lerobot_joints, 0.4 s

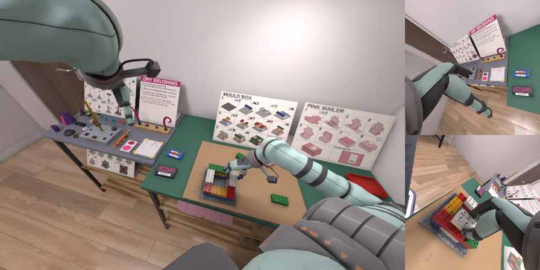R joints -21 59 17 134 100 -79 -3, 295 -332 105, 0 0 -100, 68 73 0, 27, tips 13 19 104, 17 58 105, 3 59 105. L joints 133 37 -92 94 119 -91 113, 475 -44 397, 0 0 -100, -100 0 0, 81, tips 13 10 103, 18 -89 104, 3 -90 105. Torso joints 265. Base. Camera 120 -47 599, 62 -41 -67, -52 -85 5
{"right_j1.pos": -21.0, "right_j2.pos": 58.8, "right_j3.pos": 17.5, "right_j4.pos": 134.1, "right_j5.pos": 100.4, "right_j6.pos": -78.5, "right_j7.pos": -2.7, "right_grip.pos": 34, "right_thumb_x.pos": 12.8, "right_thumb_y.pos": 18.6, "right_thumb_z.pos": 104.2, "right_index_x.pos": 17.4, "right_index_y.pos": 58.2, "right_index_z.pos": 105.1, "right_middle_x.pos": 3.3, "right_middle_y.pos": 59.1, "right_middle_z.pos": 104.7, "left_j1.pos": 132.6, "left_j2.pos": 37.3, "left_j3.pos": -91.6, "left_j4.pos": 94.4, "left_j5.pos": 118.5, "left_j6.pos": -90.5, "left_j7.pos": 112.5, "left_grip.pos": 100, "left_thumb_x.pos": 12.7, "left_thumb_y.pos": 10.3, "left_thumb_z.pos": 103.3, "left_index_x.pos": 17.8, "left_index_y.pos": -89.0, "left_index_z.pos": 104.3, "left_middle_x.pos": 3.5, "left_middle_y.pos": -89.5, "left_middle_z.pos": 105.3, "t1.pos": 264.8, "forward.pos": 0.0, "left.pos": 0.0, "turn_left.pos": 0.0}

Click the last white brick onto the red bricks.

{"right_j1.pos": -20.9, "right_j2.pos": 58.3, "right_j3.pos": 16.9, "right_j4.pos": 133.6, "right_j5.pos": 99.8, "right_j6.pos": -78.3, "right_j7.pos": -3.4, "right_grip.pos": 16, "right_thumb_x.pos": 13.8, "right_thumb_y.pos": 28.9, "right_thumb_z.pos": 102.3, "right_index_x.pos": 17.1, "right_index_y.pos": 51.5, "right_index_z.pos": 103.5, "right_middle_x.pos": 3.4, "right_middle_y.pos": 56.3, "right_middle_z.pos": 103.8, "left_j1.pos": 132.6, "left_j2.pos": 37.3, "left_j3.pos": -91.6, "left_j4.pos": 94.4, "left_j5.pos": 118.5, "left_j6.pos": -90.5, "left_j7.pos": 112.5, "left_grip.pos": 100, "left_thumb_x.pos": 12.7, "left_thumb_y.pos": 10.3, "left_thumb_z.pos": 103.3, "left_index_x.pos": 17.8, "left_index_y.pos": -89.0, "left_index_z.pos": 104.3, "left_middle_x.pos": 3.5, "left_middle_y.pos": -89.5, "left_middle_z.pos": 105.3, "t1.pos": 264.8, "forward.pos": 0.0, "left.pos": 0.0, "turn_left.pos": 0.0}
